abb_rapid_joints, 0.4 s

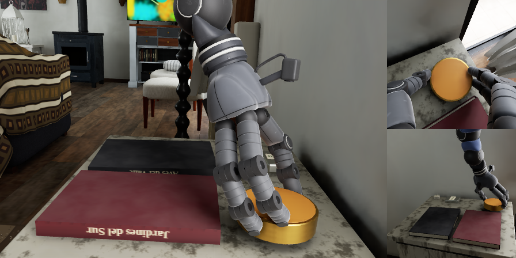R joints -6 118 -36 109 -47 -16 -88, 454 -922 47, 7 -49 -87, -97 -25 6, 87, tips 0 -57 177, 15 46 178, -15 58 178. Torso joints 443. Camera 99 -1130 238, 67 69 -26, 73 -69 4
MoveAbsJ [-5.9,117.6,-35.7,109.0,-47.1,-16.1,-87.8], vmax, fine, tool0;
g_MoveTo 86.8;
Set_thumb [0.0,-57.3,176.8];
Set_index [15.2,46.2,178.0];
Set_middle [-15.2,58.0,177.9];
Set_torso [443.2];

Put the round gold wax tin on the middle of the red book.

MoveAbsJ [-0.8,123.4,-38.8,117.6,-48.3,-15.6,-83.2], vmax, fine, tool0;
g_MoveTo 72.0;
Set_thumb [0.0,-41.6,175.8];
Set_index [15.2,40.6,177.1];
Set_middle [-15.2,38.9,176.9];
